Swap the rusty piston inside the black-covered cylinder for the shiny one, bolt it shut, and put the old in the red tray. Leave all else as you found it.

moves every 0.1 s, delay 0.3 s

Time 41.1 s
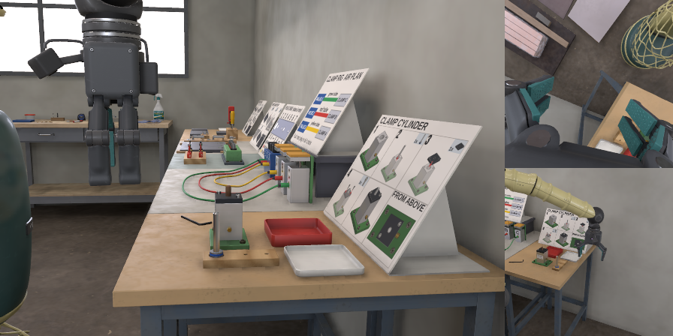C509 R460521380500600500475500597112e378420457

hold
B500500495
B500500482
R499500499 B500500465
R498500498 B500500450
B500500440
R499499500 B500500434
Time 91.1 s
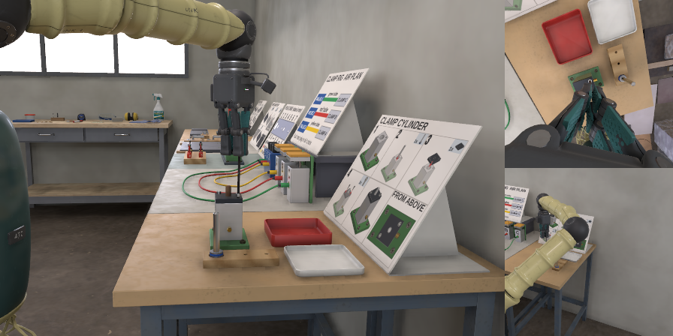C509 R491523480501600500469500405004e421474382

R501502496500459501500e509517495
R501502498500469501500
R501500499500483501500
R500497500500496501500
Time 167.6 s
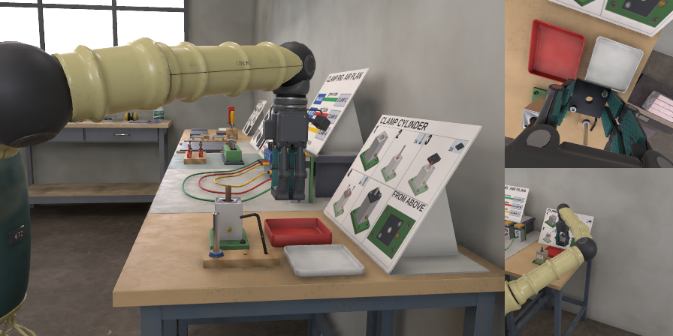C509 R523545458500600501511501401056e434500377

R518534487e507520498
R512525492
R507516496
R502507499
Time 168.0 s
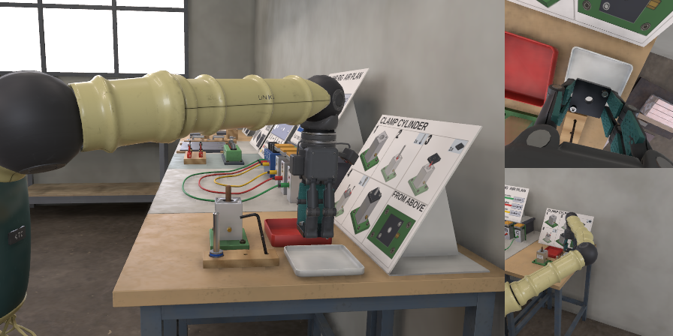C509 R532561451500600501511501401056e437508377

hold
hold
hold
hold
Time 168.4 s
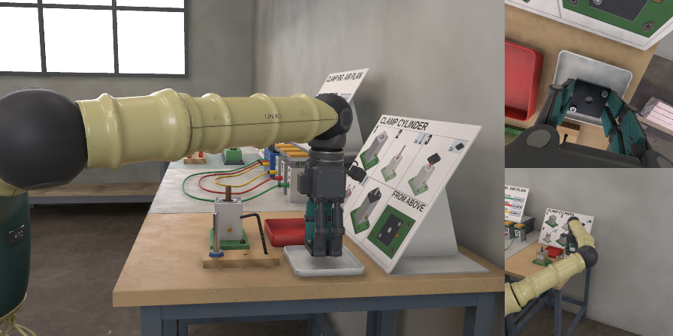C509 R534564450500600500511500401056e438510377

hold
R500501501
R500504501
R499507500
R499509500
R500509500
R500508500
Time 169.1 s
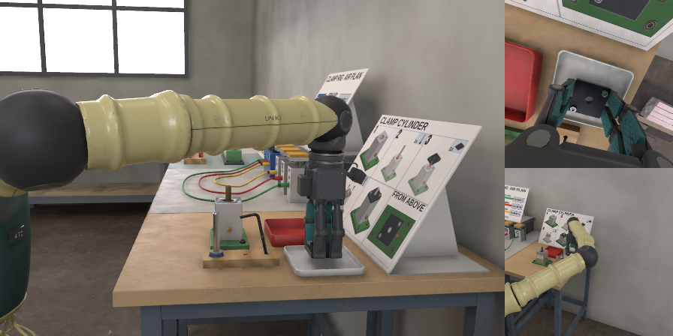C509 R533566450500600500511500401056e438511377

R500505501
R500502500
R500501500
hold
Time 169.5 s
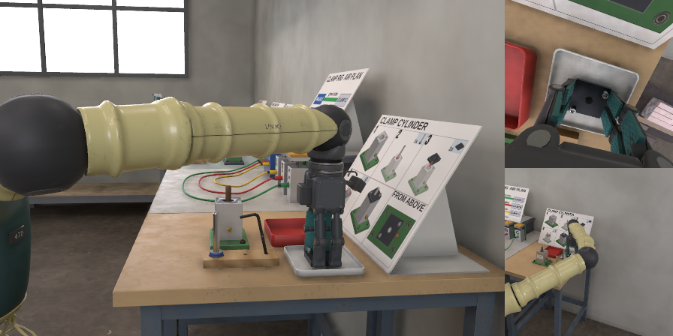C509 R534569450500600500511500401056e438512376

hold
R500501501500500500515
R500501501500500500513
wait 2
R499497500
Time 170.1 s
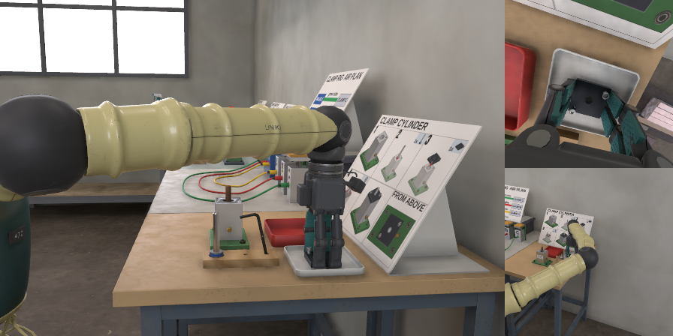C509 R534569450500600500511500401070e438512376

R499493500
R498484501e500497501
R497475503
R491467507
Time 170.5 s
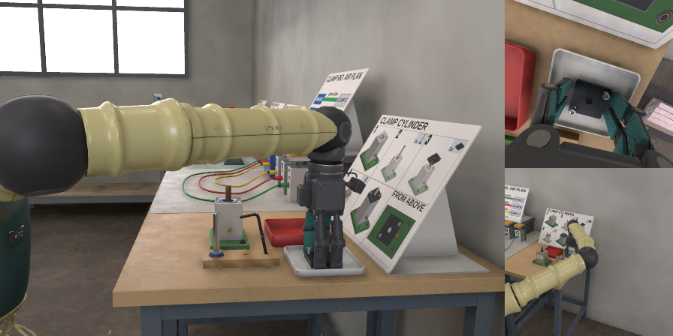C509 R533568450500600500511500401069e438511376

R483461513
R475459518e492479501
R470461521e492482500
R465468525500500501467e492484499
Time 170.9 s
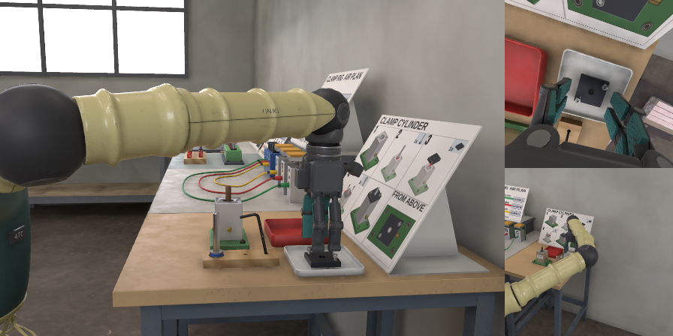C509 R531557452501600501511501401069e436505377

R460476529
R457482531
R455488532e493487500
R454492532e495490501
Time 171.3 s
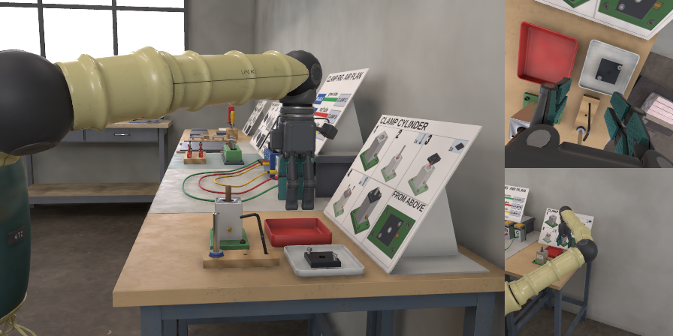C509 R517542462501600500511500401069e432497377

R456496531e497491503
R464497527e498492504
R474499519
R485501511
